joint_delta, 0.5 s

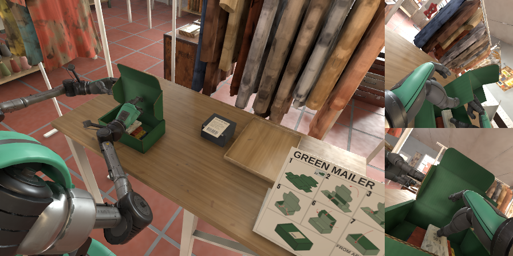R joints 35 12 -66 86 -55 -50 96, 575 79 101, 75 22 -62, 63 3 77, 93, tips 16 -3 125, 24 104 125, 6 106 126, -10 40 66, -21 39 60. L joints 34 33 -24 59 137 -51 -11, 611 196 156, 3 -100 -1, -100 -3 -1, 66, tips 16 -6 124, 24 -87 125, 6 -87 125, -10 -40 66, -21 -39 60. Torso joints 292. Base. Camera 24 -500 714, 66 35 -66, 52 -85 7

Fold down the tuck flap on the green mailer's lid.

R501497499481500508508503t500464484i500502499m500505499r500500500l500500500 L496477488530479543513484t500495500i500510500m500510500r500500500l500500500 B500500500
